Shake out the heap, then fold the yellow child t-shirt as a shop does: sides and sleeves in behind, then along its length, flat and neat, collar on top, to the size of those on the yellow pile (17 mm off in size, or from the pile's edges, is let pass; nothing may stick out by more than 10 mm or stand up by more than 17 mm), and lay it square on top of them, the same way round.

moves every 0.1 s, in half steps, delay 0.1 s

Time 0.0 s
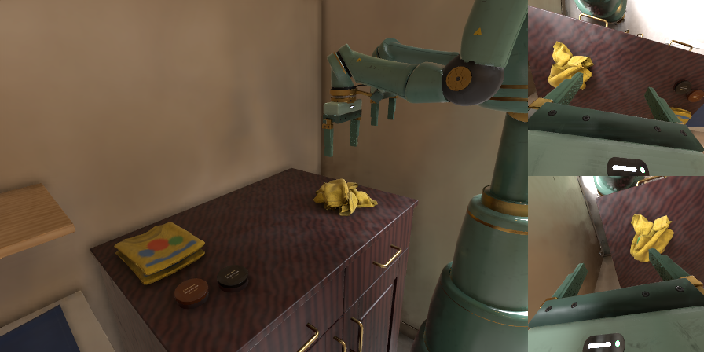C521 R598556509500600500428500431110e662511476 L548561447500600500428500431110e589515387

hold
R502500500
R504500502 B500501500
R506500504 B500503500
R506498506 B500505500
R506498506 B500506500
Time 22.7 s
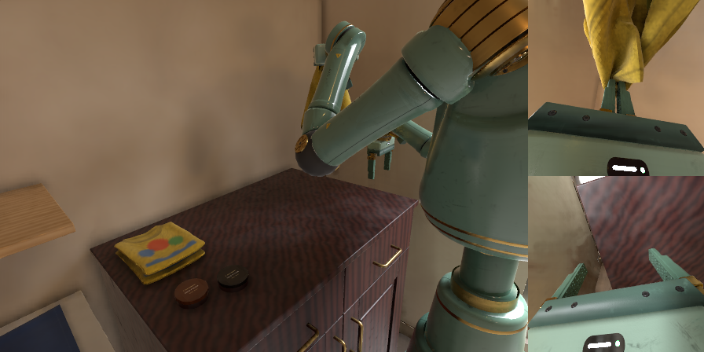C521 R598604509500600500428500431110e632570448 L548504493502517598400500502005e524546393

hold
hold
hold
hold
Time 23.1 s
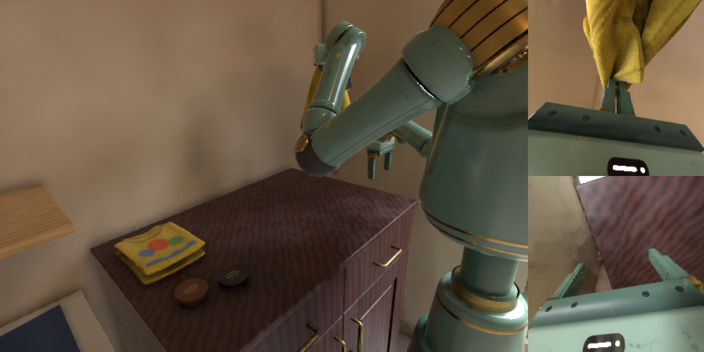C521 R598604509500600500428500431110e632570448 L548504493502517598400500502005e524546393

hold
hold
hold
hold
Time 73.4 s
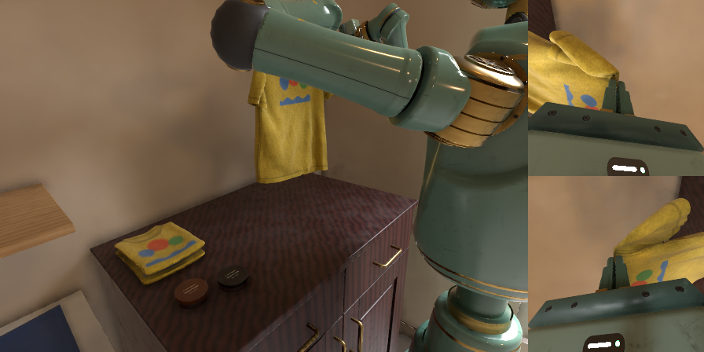C521 R547500512426534558527594479003e624537508 L500500467445534576480406527003e493493363

hold
hold
hold
hold
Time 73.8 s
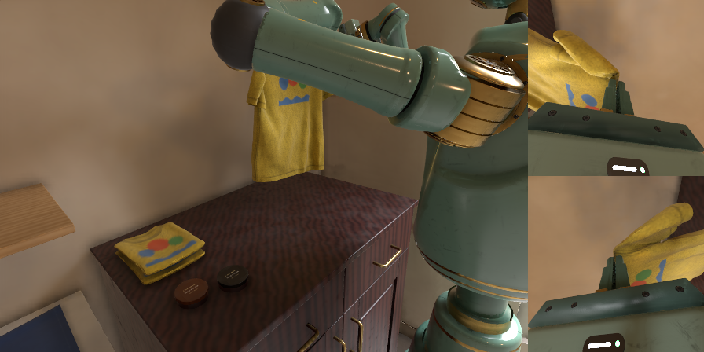C521 R547500512426534558527594479003e624537508 L500500467445534576480406527003e493493363

hold
hold
hold
hold
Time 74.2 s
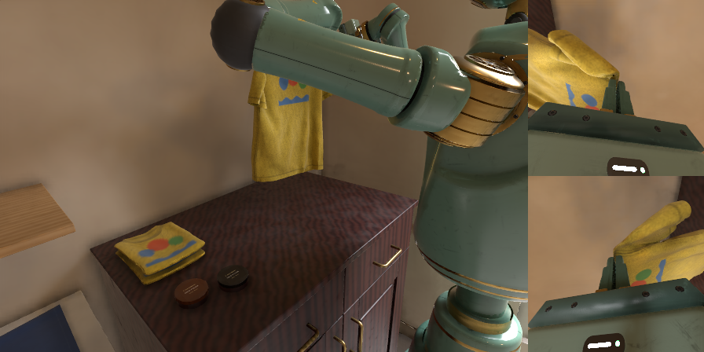C521 R547500512426534558527594479003e624537508 L500500467445534576480406527003e493493363

hold
hold
hold
hold
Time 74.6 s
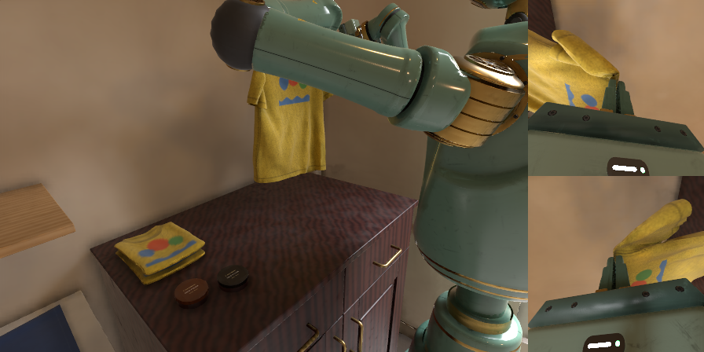C521 R547500512426534558527594479003e624537508 L500500467445534576480406527003e493493363

hold
hold
hold
hold
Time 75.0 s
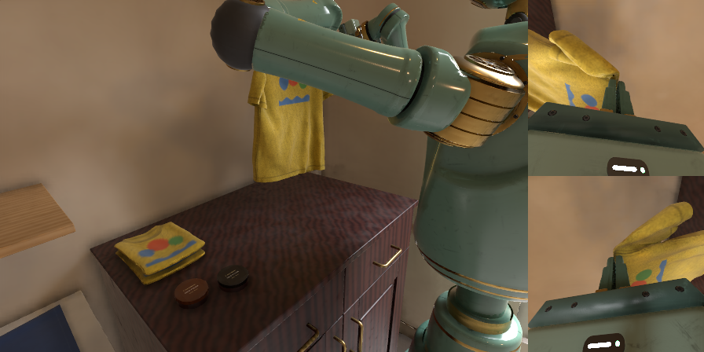C521 R547500512426534558527594479003e624537508 L500500467445534576480406527003e493493363

hold
hold
hold
hold
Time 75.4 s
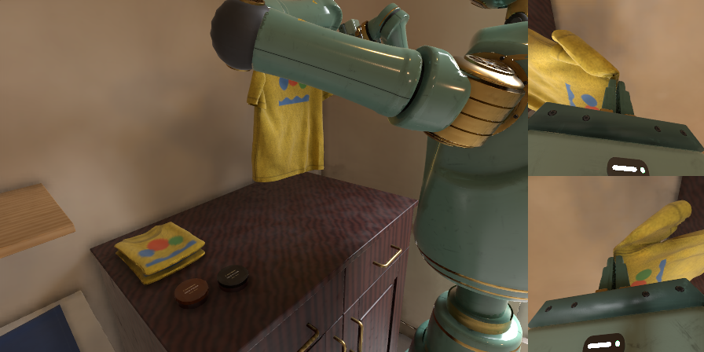C521 R547500512426534558527594479003e624537508 L500500467445534576480406527003e493493363

hold
hold
hold
hold
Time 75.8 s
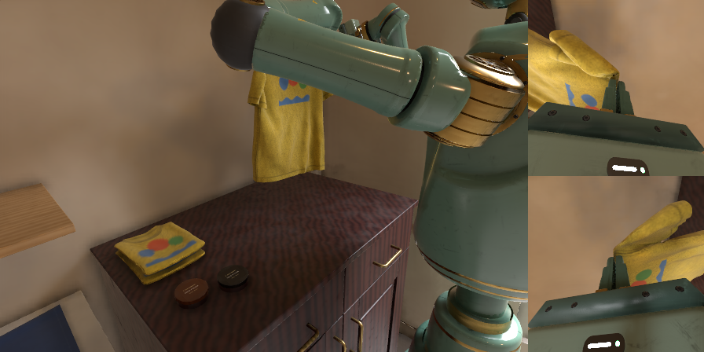C521 R547500512426534558527594479003e624537508 L500500467445534576480406527003e493493363

hold
R475510523502498502500 L472510521502500502500e498508506
R445520545502498504500 L443520543504502502500
R429528560502498504500 L425528556504502504500
R429526560504498504500 L425528556504502504500
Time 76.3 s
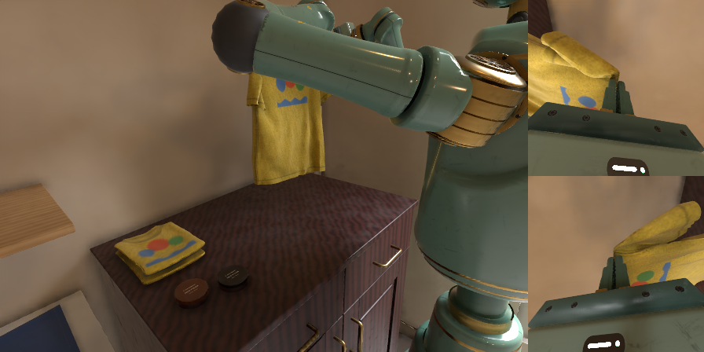C521 R542502516425533558526595480003e624540507 L495502471445533577480406526003e493495364

R433524556504496506500 L429526554504502504500
R435524554504496506500 L431522552506504504500
R433524556504498506500 L429524552506504504500
R431524558504498506500 L425526552506502504500
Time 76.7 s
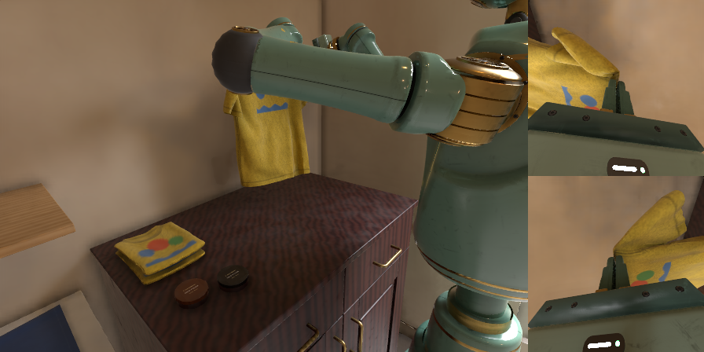C521 R527507528423529557524596482003e622541506 L479508483446530579483404524003e492503370

R431526558504498506500 L427526554506502504500e505522536
R433526558504496506500 L429524554506502504500e507516540
R435524558506496506500 L429522552506502504500
R433524556504498506500 L429526552504502504500
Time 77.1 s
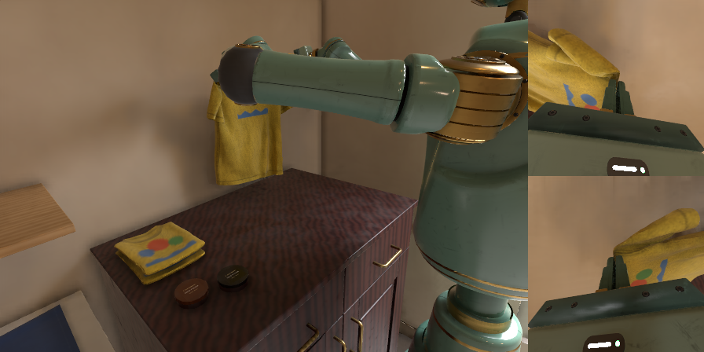C521 R512513540421526556521597485002e616539504 L464513494447526581485403521003e493507378

R431522556504498506500 L427526552504502504500
R437526551504498504500 L433528548504502504500
R471536527500500498500 L465536523500502500500
R502544498496500494500 L496544496494500496500
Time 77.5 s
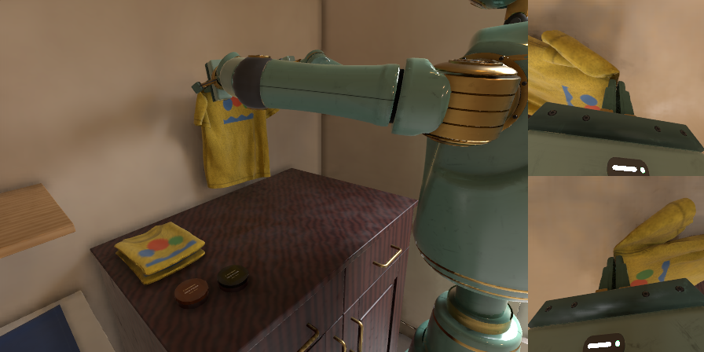C521 R498518552419522555518598488002e607532499 L450519505448523583488403519003e498511390

R520550484494500490500 L513550478490498494500
R524552479492500488500 L519550476488498492500
R529554471490500484500 L527552469484500490500
R539554461488500482500 L537554459482500490500
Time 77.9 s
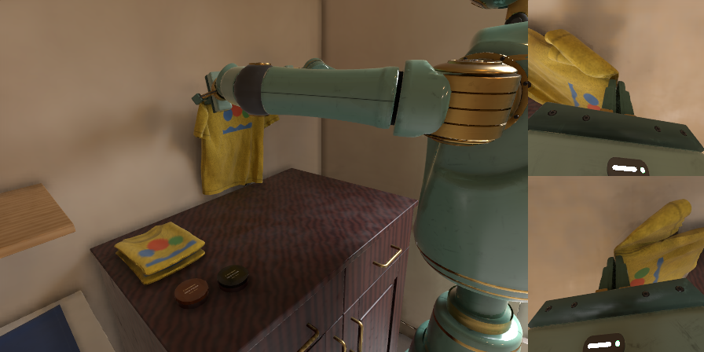C521 R499527551420528554523596485002e608537499 L451528504449528581485404524003e497514389

R547552455488502482500 L545552451482500490500e483492456
R547552453488502482500 L547552449482500488500e485492462
R547552453488500480500 L545552451480500488500
R547558455488500480500 L545556451480500486500
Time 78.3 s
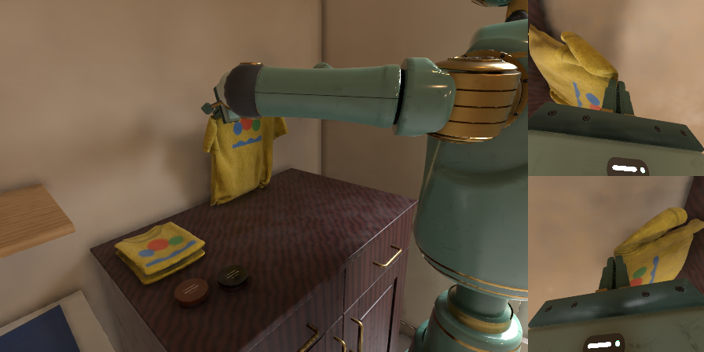C521 R508539541425543551535591476002e615545501 L459540495452543577477410536003e493513380

R545552455488500480500 L545552453480500486500
R547554453488500480500 L545552451480500488500
R547550453485502478500 L545550451478500487500
R545550455483502478500 L543550453478498485500
